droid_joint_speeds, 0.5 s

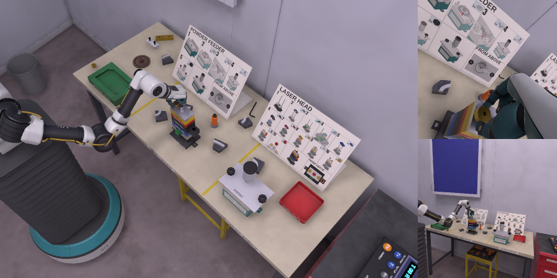R joints 46 21 88 16 -96 5, 597 -379 227, 0 0 -100, 99 -13 0, 11, tips 14 28 125, 16 63 126, 6 45 70, -10 42 62, -21 40 56. Torso joints 390. Base. Camera -19 -1217 1503, 38 39 -84, 72 -70 0

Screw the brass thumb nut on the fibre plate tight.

[0.00, 0.00, 0.00, 0.00, 0.00, 0.00, 0.82, -0.024, -0.036, 0.006, 0.011, 0.033, 0.007, 0.000, 0.000, 0.000, 0.000, 0.000, 0.000, 0.000, 0.000, 0.000, 0.000, 0.000, 0.000, 0.000]
